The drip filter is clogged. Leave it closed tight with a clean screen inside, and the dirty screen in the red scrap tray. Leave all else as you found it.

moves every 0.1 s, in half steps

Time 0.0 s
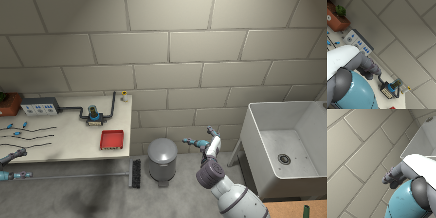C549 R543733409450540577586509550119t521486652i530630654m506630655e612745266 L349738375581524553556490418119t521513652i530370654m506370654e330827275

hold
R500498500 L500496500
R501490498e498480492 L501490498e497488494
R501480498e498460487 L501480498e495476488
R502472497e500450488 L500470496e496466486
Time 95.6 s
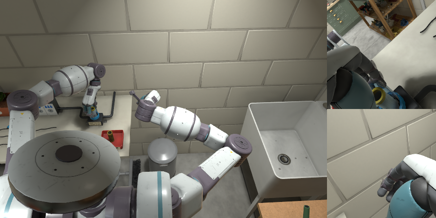C549 R475742474454572552575500566048t521523653i530592654m506592654e583734388 L395775484500600500523500597043t523475653i530410655m505412654e351694419

Lt501500500i501500500m501500500
Lt501500500i501500500m501500500
Lt500500499i500499500m500499500
Lt499500500
Lt500501500i500498500m500498500
Lt499505500i500495499m500494499
Lt499507499i499493499m500492499
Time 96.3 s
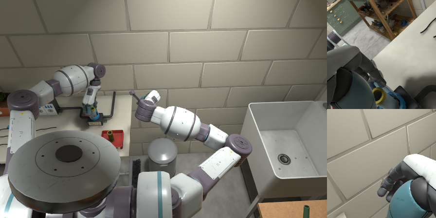C549 R475742474454572552575500566048t521523653i530592654m506592654e583734388 L395775484500600500523500597051t523478653i531406655m506408654e352694419

Lt499504500i499496500m500495500
L500500500500498500500t499500500i499500500
L500500500500478500500
L500500500500452500500
L498502499500424500500e465514485
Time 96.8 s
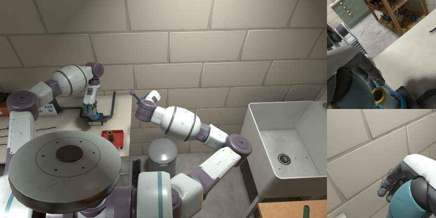C549 R475743474454572552575500566048t521523653i530592654m506592654e583734388 L396775484500600500506500600058t522481653i530403654m506403654e350696418

L498502499500404500500
L498500499501394498500e423512462
L498500499499392497500
L498496499499392497500e405500445
L499500497499392497500
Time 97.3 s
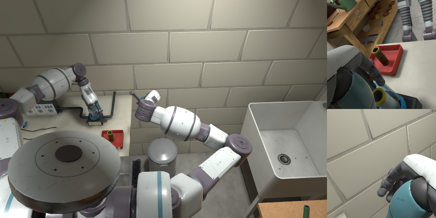C549 R475743474454572552575500566048t521523653i530592654m506592654e583734388 L395775484498600500424499565058t522481653i530403654m506403654e332698409

L498498499502392497500e397486427
L498500499502392497500
L498498499502400497500e422470431
L501498498502410497500
L501496498502420497500e456454452
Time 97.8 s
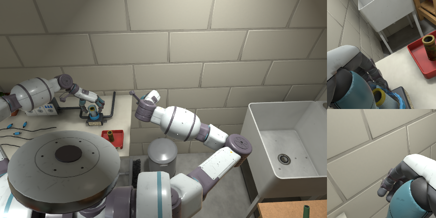C549 R475742474454572552575500566048t521523653i530592654m506592654e583734388 L395775485499600499402498478058t522481653i530403654m506403654e311691393

L501502498502434497500
L500500500503444499500
L501502498502450501500e499440490
L500500500502450501500
L500500500502452501500
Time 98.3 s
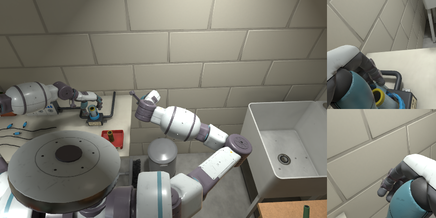C549 R475743474454572552575500566048t521523653i530592654m506592654e583734388 L395775485500600499427499431058t522481653i530403654m506403654e308677388

L501498498500456500500e506460497
L499500497500456500500e496500495
L498502499500456500500
L498504499500454500500
L501498503502444501500
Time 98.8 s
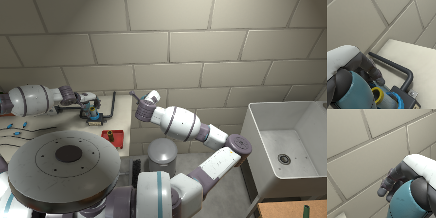C549 R475742474454572552575500566048t521523653i530592654m506592654e583734388 L395775484500600499461499408058t522481653i530403654m506403654e309674388

L502500501502434501500
L502500501502428501500e522514526
L500500500499416502500
L500502500499402502500e560502556
L500502500499394502500
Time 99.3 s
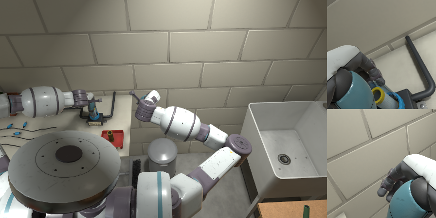C549 R475742474454572552575500566048t521523653i530592654m506592654e583734388 L395775485502600500532500405058t522481653i530403654m506403654e316677396

L502500501498392503500e588506572
L501504498496392503500e592510569
L503502499497392505500
L502498501498392503500e585522554
L502504497496400503500
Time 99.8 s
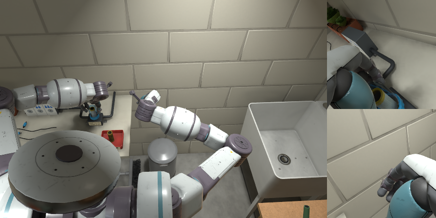C549 R475743474454572552575500566048t521523653i530592654m506592654e583734388 L395775485501600502596499474058t522481653i530403654m506403654e336681411

L501500498496436503500
L502502497
hold
hold
hold
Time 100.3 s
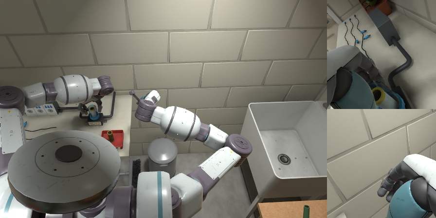C549 R475742474454572552575500566048t521523653i530592654m506592654e583734388 L395775485500600501600500502058t522481653i530403654m506403654e342684414

hold
Lt500496500i500503500m500503500
Lt500493500i500507500m500507500
Lt500490500i500510500m500510500
Lt500499500i500502500m500502500
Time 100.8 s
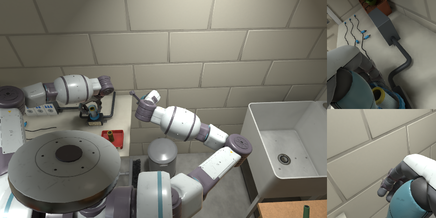C549 R475743474454572552575500566048t521523653i530592654m506592654e583734388 L395775485500600500600500501046t522476653i530408655m506410654e342684414

Lt500493499i500505499m500500499
Lt501478495i500514497m500503498
Lt503465490i499522494m500509497
Li499523494
L498500499500512500500t503465489i499526493m500511497
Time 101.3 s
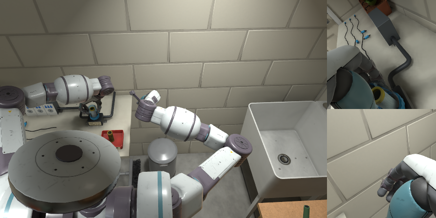C549 R475743474454572552575500566048t521523653i530592654m506592654e583734388 L395775485500600500600500501042t522473653i530409654m506411653e342684414

L498500499500534500500
L498500499500562500500e461474476
L498500499500588500500i500526493
L498500499501602498500e426474452
L498502499501608498500e417480443
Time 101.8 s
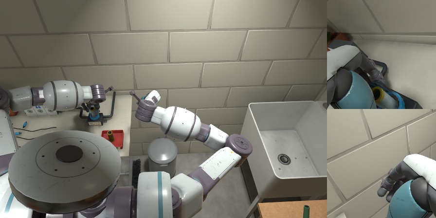C549 R475743474454572552575500566048t521523653i530592654m506592654e583734388 L395775485499600500577500437042t521473653i530409654m505412653e331679407

L499502502501610498500
L499502502499610497500e414492429
L500500500500604496500
L500500500502596497500e442498445
L500500500502588497500e461492460
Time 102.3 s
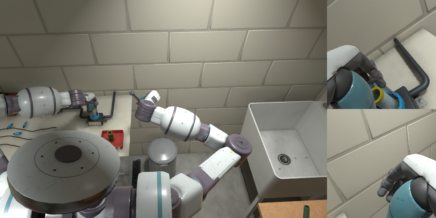C549 R475743474454572552575500566048t521523653i530592654m506592654e583734388 L395775484499600500495500400042t521473653i530409654m505412653e312676392

L502500501499572497500e481476476
L502500501499558497500e495474488
L502500501499550497500
L502500501499548497500e503488499
L501500503501546498500
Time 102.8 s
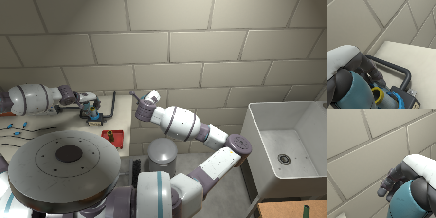C549 R475742474454572552575500566048t521523653i530592654m506592654e583734388 L395775484499600500447499415042t521473653i530410654m505412653e310671388

L503500502501546498500t505464489e487536495
L503500502500544500500
L502500501498544499500
L503500502499546497500
L504498500501552498500
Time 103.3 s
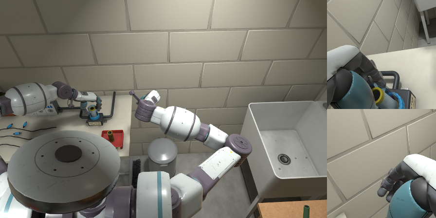C549 R475742474454572552575500566048t521523653i530592654m506592654e583734388 L395775484500600500417500444042t521474653i530410654m505412653e307683388

L504498500501558498500e509556517
L504498500498562499500
L504498500498570499500e532544534
L504498500500582500500
L504498500500594500500e566532562
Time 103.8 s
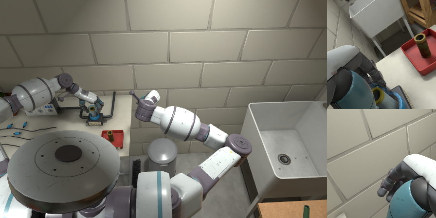C549 R475742474454572553575500566048t521523653i530592654m506592654e583734388 L395776484500600501400500506042t522474653i530410654m505412653e313695394

L504498500498604499500
L504498500497608501500e600514576
L504498500499608502500
L505500498499608502500e604496564
L504500497498610503500
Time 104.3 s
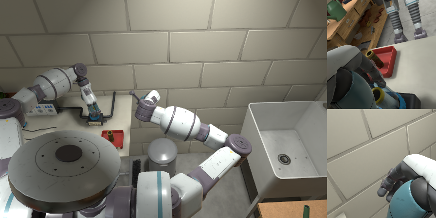C549 R475743474454572552575500566048t521523653i530592654m506592654e583734388 L395776484502600501448500586042t523474653i530410654m505413653e335699411

L503500499500610504500e588488547
L503500499500610504500
L503500499500598504500e554480523
L503498499498560503500
hold
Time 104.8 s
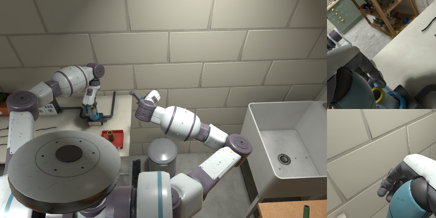C549 R475742474454572552575500566048t521523653i530592654m506592654e583734388 L395776484502600500522500598042t524474653i531410654m505413653e351695419

L501500498500504504500
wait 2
Lt500474494i499518496m501506499
Lt500492499i500505499m500502500
Lt500501500i500499500m500499500
hold
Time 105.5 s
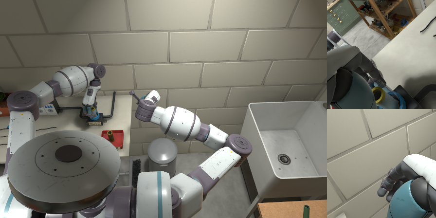C549 R475743474454572552575500566048t521523653i530592654m506592654e583734388 L395776484500600500523500597046t524476653i531408655m505412654e351695419

hold
Lt499500500i500499500m500499500
L500500500500500500500t500502500i500497500m500497500
Lt499507500i500493500m500493500
Lt498506500i499495500
Lt498503500i499498500m500496501
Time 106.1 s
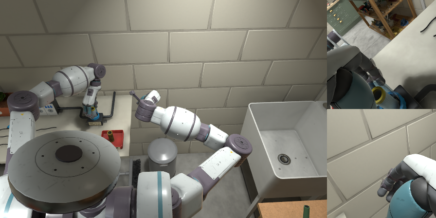C549 R475742474454572552575500566048t521523653i530592654m506592654e583734388 L395776484500600500523500597058t523482653i531402655m505405654e351695419

L500500500500494500500t499500500i499501500
L498500499500470500500t499499500i500502500m500499501
L498500499500442500500e477510492
L497500501500416500500
L497498501500398500500e439514473
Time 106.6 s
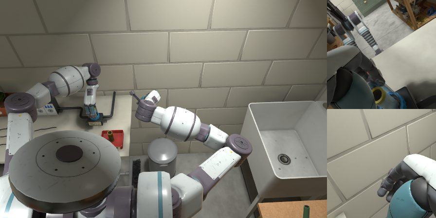C549 R475743474454572552575500566048t521523653i530592654m506592654e583734388 L395776484499600500485500599058t521481653i530403655m505403655e347697417

L498498499499388497500
L498498499499386497500e403504444
L497500496499388497500
L499496497502388497500e394490427
L501498498502390497500
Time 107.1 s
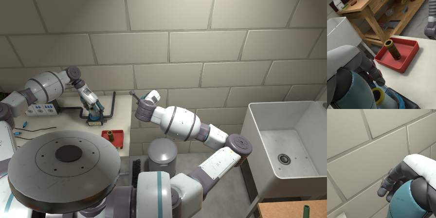C549 R475743474454572552575500566048t521523653i530592654m506592654e583734388 L395776484498600500408498539057t521481653i530403655m505403655e323698403

L500496500502394497500e411476425
L501500498502406497500
L501498498502418497500e447462448
L501498498502426497500
L501498498504438497500e477448471
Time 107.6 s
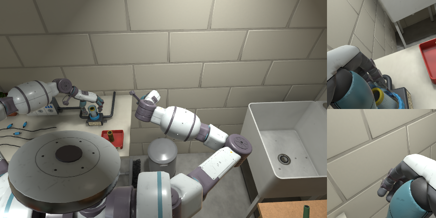C549 R475742474454572552575500566048t521523653i530592654m506592654e583734388 L395776484499600499409499459057t521481653i530403655m505403655e308689390

L501500498503448499500
L502498501503452499500
L500500500500454500500
L501500498500454500500e505462498
L501500498500454500500e499492497
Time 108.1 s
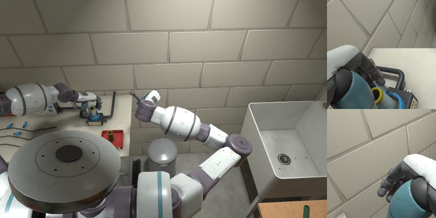C549 R475742474454572552575500566048t521523653i530592654m506592654e583734388 L395776484500600499436499423057t521481653i530403655m505403655e308677387

L501502498500454500500
L500500500502452501500
L502498501502452501500
L502500501500444500500
L502500501500430500500
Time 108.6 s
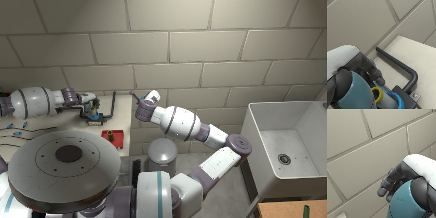C549 R475742474454572552575500566048t521523653i530592654m506592654e583734388 L395776484500600499476500403057t521481653i530403655m505403655e308679388

L502500501501422503500e528510532
L502502501501410503500
L501502503499398502500e566502562
L502502501499390502500
L502500501498388503500e592508574
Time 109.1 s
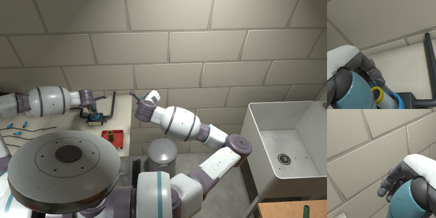C549 R475743474454572552575500566048t521523653i530592654m506592654e583734388 L395775485502600501558500418057t521481653i530403655m505403655e320681400

L501502498495388504500
L500502500495392504500e590522561
L501500498498424503500
L502500497498468503500
hold
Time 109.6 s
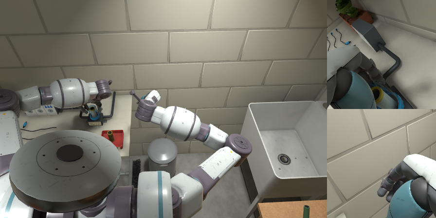C549 R475743475454572552575500566048t521523653i530592654m506592654e583734388 L395776485500600501598500479057t521481653i530403655m505403655e336686412

L498498499497500501500
hold
Lt500499500i500501500m501502500
Lt500495500i500505500m501505500
Lm500506500
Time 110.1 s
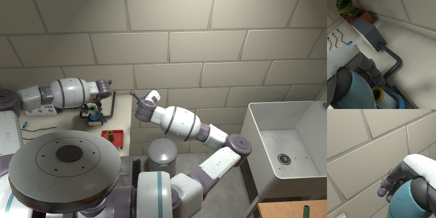C549 R475743474454572552575500566048t521523653i530592654m506592654e583734388 L395776485500600500598500479054t522480653i530405655m506406655e337686412

Lt500495500i500505500m500506500
Lt500496500i500501500m500506500
Lt500501500m500506500
Lt500497499i500504499m500502499
Lt501482497i500513498m500505498
Lt502468492i499521495m500510496
Lt503463490i499524494m500512496
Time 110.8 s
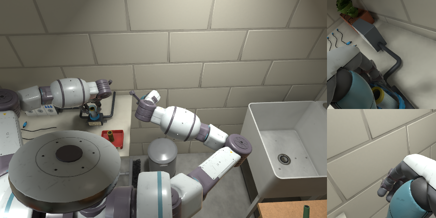C549 R475743474454572552575500566048t521523653i530592654m506592654e583734388 L395776485500600500598500479043t521474653i530410654m505412654e337686412

hold
L501500498500518500500t504464489i499526493m501514496
L501500498500542500500
L500500500501570498500e451480468
L501500498501592498500
